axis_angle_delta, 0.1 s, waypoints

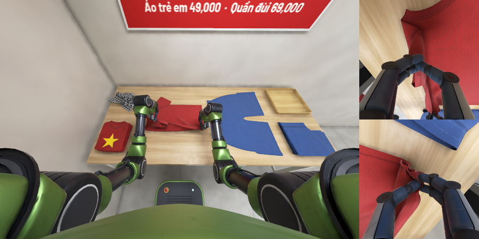R 547 -174 860, -25 1 -97, -87 -43 23, 0, tips 0 -5 141, 12 7 144, -12 6 143. L 586 181 918, -13 0 -99, 92 -37 -12, 0, tips 0 2 140, 12 0 143, -12 -5 144. Base. Head 0 57. Camera 104 0 1660, 54 0 -84, 0 -100 0

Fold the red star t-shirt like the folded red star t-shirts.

right position: 2.1 0.0 -1.2; rotation: -0.04 1.00 0.00 8.5; thumb: 0.0 2.0 -1.2; index: 0.0 -1.7 -0.9; middle: 0.0 -1.7 -0.9
left position: 5.6 0.0 -3.5; rotation: 0.00 1.00 0.03 0.8; thumb: 0.0 -1.8 -1.1; index: 0.0 1.5 -0.8; middle: 0.0 1.9 -1.0
base: 0.0 0.0 0.0
head: -0.2 0.0
